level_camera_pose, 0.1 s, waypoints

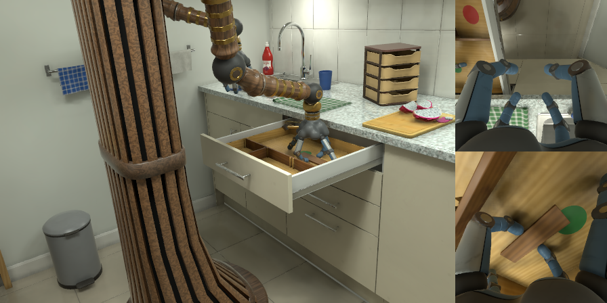R 300 640 1512, 0 100 0, 86 0 51, 48, tips 0 -34 163, 146 0 158, 0 34 163, -146 0 158. L 19 395 1902, -1 100 0, -97 -1 22, 80, tips 0 50 179, 50 0 179, 0 -50 179, -50 0 178. Base. Camera 1413, -3 35 93, 100 8 0
R575660628500600500586500551048t500500500i500500500m500500500r500500500 L505599726499600500403499522080t500500500i500500500m500500500r500500500 B500500500

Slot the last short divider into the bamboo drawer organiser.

R575660628500600500586500551041t500505500m500495500r500500501 Lt500499500i499500500m500501500r501500500
